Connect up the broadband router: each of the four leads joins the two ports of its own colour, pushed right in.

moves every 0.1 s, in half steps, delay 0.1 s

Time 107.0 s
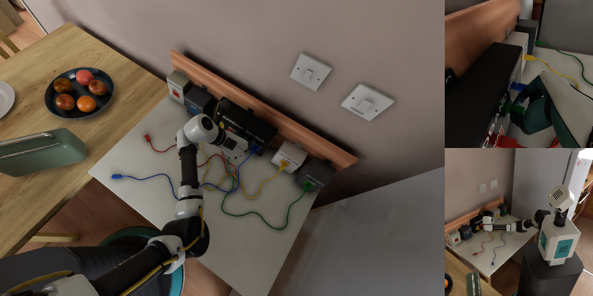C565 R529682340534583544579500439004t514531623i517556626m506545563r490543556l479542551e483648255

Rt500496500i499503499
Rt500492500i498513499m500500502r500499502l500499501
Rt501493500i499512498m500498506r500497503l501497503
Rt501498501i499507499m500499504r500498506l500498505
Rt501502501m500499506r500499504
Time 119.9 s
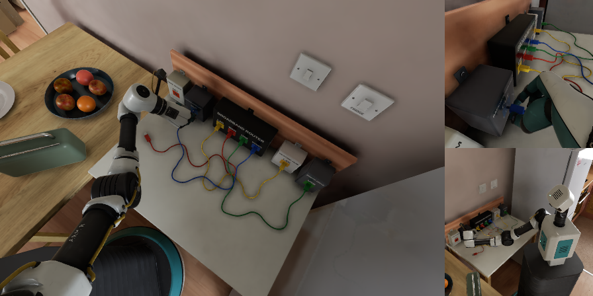C565 R479682370533581548582500443005t514531624i516557626m507544566r490542558l479541553e438643282

Rr500501498
Rt502509498m500500498l500500498
hold
hold
Rt502509498i501491497l500501500
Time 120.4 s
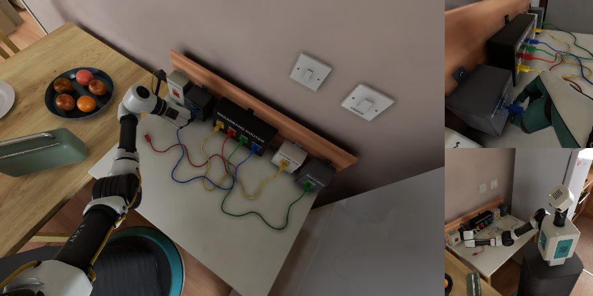C565 R479683370533581548582500443005t515530624i516556626m507545564r490543557l478541551e439644281

Rt502506499i501494498l500500501
R497496501t503511497i502489496m500500501r500500501
R496496502t503517495i503483493
R498496508t503523492i504478490
R500498512t503526491i505474488m500500499r500500499l501500499
R502498517t504528489i506471485
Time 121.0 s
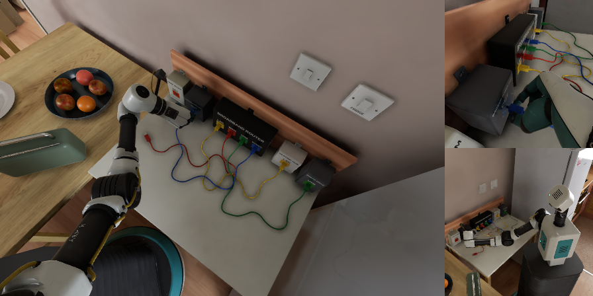C565 R479683370534581548582500443004t515531624i516556626m507545564r490543557l478541552e438644282

R503498523t506530487i507467482l500501499
R506498526t507533485i508464479
R506498529t505532485
R503498527
R501500526
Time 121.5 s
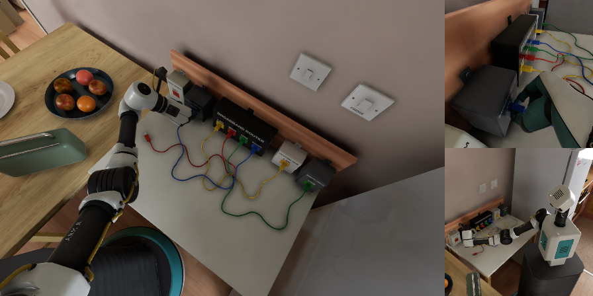C565 R480682372534581547581499442002t513535623i516559626m507545563r490543556l478542551e437639286

R502500517
R502500501
R501498494
R503498495
R501498498
